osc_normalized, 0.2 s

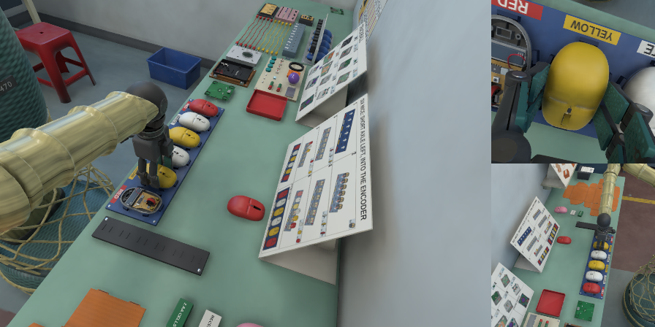R 557 6 39, -1 -3 -100, 3 100 -3, 62. Camera 837 -394 632, -7 66 -75, 96 25 13

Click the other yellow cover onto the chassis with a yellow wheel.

[-0.001, 0.000, 0.015, 0.000, 0.000, 0.000, 0.07]
